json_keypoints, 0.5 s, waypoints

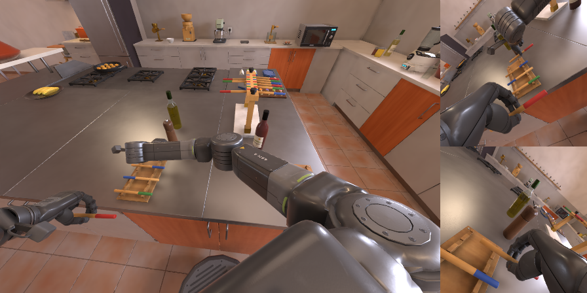R 606 -26 77, 17 -9 -98, 81 -55 19, 7, tips 15 35 124, 24 57 125, 7 57 125, -10 43 56, -22 42 51. L 395 230 146, 1 1 -100, -86 50 0, 7, tips 15 -36 124, 25 -58 125, 7 -58 125, -10 -43 55, -22 -42 51. Base. Head -28 45. Camera 54 -51 606, 63 -33 -71, -47 -88 -1
{"right": {"points": [586.5, -14.3, 194.7, 595.4, -18.2, 74.3, 617.4, -33.1, 79.5], "thumb": [15.0, 35.2, 123.9], "index": [23.5, 57.3, 125.5], "middle": [6.8, 57.4, 125.0], "ring": [-9.7, 43.2, 55.7], "little": [-22.0, 41.6, 50.9]}, "left": {"points": [394.4, 228.5, 266.3, 383.7, 236.5, 146.3, 407.1, 222.8, 146.4], "thumb": [15.4, -36.1, 124.0], "index": [24.5, -58.1, 125.1], "middle": [6.6, -58.4, 125.0], "ring": [-9.8, -42.9, 55.5], "little": [-21.8, -42.0, 50.7]}, "base": [0.0, 0.0, 0.000], "head": [-0.493, 0.786]}

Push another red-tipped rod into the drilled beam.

{"right": {"points": [592.5, -4.3, 191.5, 603.6, -11.2, 71.8, 619.9, -22.2, 75.6], "thumb": [16.1, 47.9, 119.7], "index": [22.2, 50.5, 123.1], "middle": [6.2, 51.9, 122.3], "ring": [-9.8, 43.4, 55.5], "little": [-21.6, 41.6, 50.9]}, "left": {"points": [401.2, 238.1, 261.0, 392.7, 243.1, 141.0, 410.0, 233.1, 141.0], "thumb": [17.4, -48.1, 119.9], "index": [23.2, -51.7, 122.8], "middle": [5.6, -52.4, 122.0], "ring": [-10.1, -42.4, 56.0], "little": [-21.4, -42.0, 50.7]}, "base": [2.0, 3.3, 0.000], "head": [-0.490, 0.786]}
